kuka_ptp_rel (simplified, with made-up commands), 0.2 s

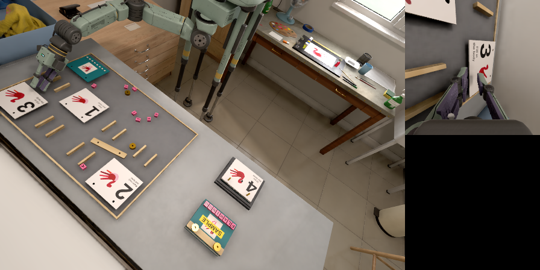R joints 64 96 -94 72 88 -42 -78, 958 -290 833, 74 0 -68, 68 0 74, 20. Torso joints 548. Base. Camera 1180 486 1554, -58 -14 -80, -56 79 26

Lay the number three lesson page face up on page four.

PTP_REL {A1 -1.38, A2 -0.99, A3 -0.12, A4 -2.00, A5 -0.22, A6 0.31, A7 -0.83}
